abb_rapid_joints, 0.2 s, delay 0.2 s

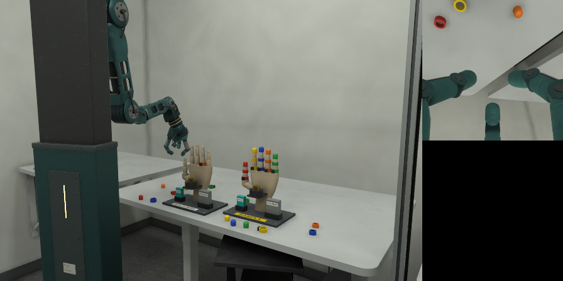R joints 8 3 97 -20 -80 -75, 501 -47 192, 50 27 -82, 14 91 39, 42, tips 0 -30 152, 25 14 152, -25 15 152. Torso joints 840. Base. Camera -947 -744 459, 93 34 -14, 34 -94 0
MoveAbsJ [8.2,3.2,97.3,-19.5,-79.8,-74.7], vmax, fine, tool0;
g_MoveTo 42.1;
Set_thumb [0.0,-29.7,152.1];
Set_index [25.1,14.5,152.5];
Set_middle [-25.4,14.7,152.4];
Set_torso [840.1];
Set_base [0.0,0.0,0.0];

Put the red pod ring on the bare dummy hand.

MoveAbsJ [5.2,6.4,87.2,-24.7,-73.3,-101.3], vmax, fine, tool0;
g_MoveTo 42.3;
Set_thumb [0.0,-29.0,152.1];
Set_index [24.9,14.2,152.4];
Set_middle [-25.6,15.0,152.5];
